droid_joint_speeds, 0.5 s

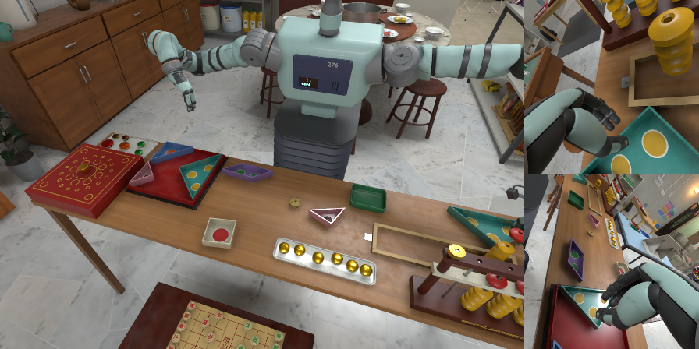R joints -13 62 52 127 -113 115 113, 298 -403 221, -1 0 -100, 63 77 -1, 12, tips 13 27 104, 18 52 105, 3 52 105. L joints 67 106 -98 89 100 -37 58, 388 629 49, -18 -17 -97, -70 -67 25, 18, tips 13 -24 104, 18 -55 105, 4 -55 106. Torso joints 197. Base. Camera 1030 103 727, -68 -23 -70, -31 95 -1

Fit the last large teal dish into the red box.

[0.00, 0.00, 0.00, 0.00, 0.00, 0.00, 0.00, 0.85, 0.000, 0.000, 0.000, 0.000, 0.000, 0.000, 0.000, 0.000, 0.000, -0.08, -0.10, -0.03, -0.06, -0.09, 0.13, 0.05, 0.91, 0.000, -0.012, 0.001, 0.000, 0.014, 0.001, 0.000, 0.015, -0.001, 0.000, 0.000, 0.000, 0.000]
